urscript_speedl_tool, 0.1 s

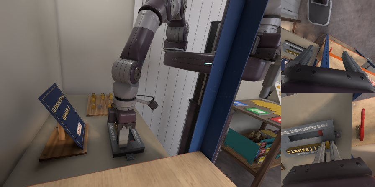R -32 276 345, 0 100 1, 33 1 -94, 17. L 262 56 321, 0 100 0, 60 0 -80, 94. Base. Camera 1166, 3 30 95, 99 -11 0

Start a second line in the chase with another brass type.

speedl(in_tool([0.001, 0.000, -0.060, 0.00, 0.00, 0.00]), a=5) # right
rq_move(182) # right
speedl(in_tool([0.000, 0.000, 0.000, 0.00, 0.00, 0.00]), a=5) # left
rq_move(0) # left
set_base([0.000, 0.000, 0.00])
